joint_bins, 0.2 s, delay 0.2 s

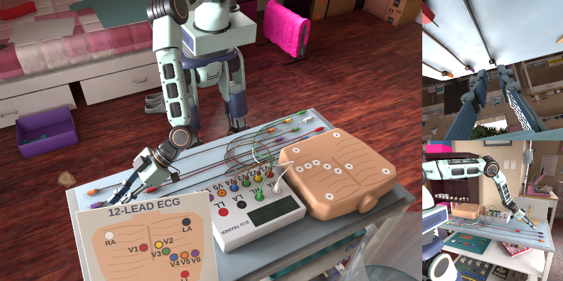R joints 48 78 25 70 71 -55 130, 520 -544 61, 1 -79 -61, 100 1 0, 21. Torso joints 421. Base. Camera 1157 -542 860, -65 31 -69, 43 90 0

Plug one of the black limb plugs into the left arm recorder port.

128 137 126 115 126 133 125 39 128 128 128 128
